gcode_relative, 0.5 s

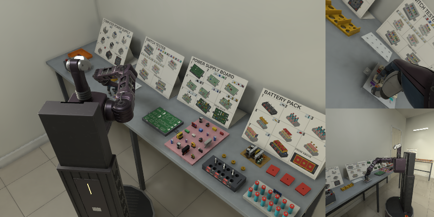R 556 59 52, -10 8 -99, 75 -65 -13, 12, tips 13 21 105, 13 56 105, 6 37 62, -8 33 56, -18 33 50. Base. Camera -971 -541 1210, 76 13 -64, 12 -99 -6

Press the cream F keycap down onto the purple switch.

G91 G1 X-0.5 Y-0.6 Z-10.1 A0.0 B0.0 C0.0 S13.0
M100 (index) -0.4 2.6 1.0
